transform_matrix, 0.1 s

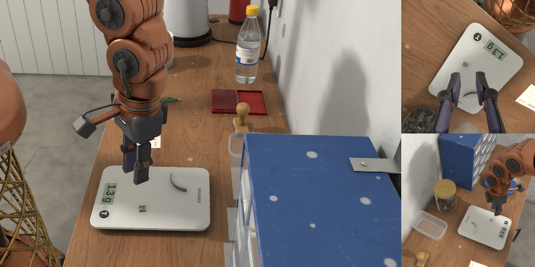R 498 227 120, -5 -7 -100, -99 13 4, 24. Camera 975 -112 628, -56 58 -59, 70 71 3
matrix: -0.122 -0.991 -0.053 0.498 -0.990 0.126 -0.071 0.227 0.077 0.044 -0.996 0.120; gripper: 0.024

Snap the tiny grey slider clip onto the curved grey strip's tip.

matrix: -0.285 -0.957 -0.050 0.498 -0.955 0.288 -0.074 0.230 0.085 0.026 -0.996 0.102
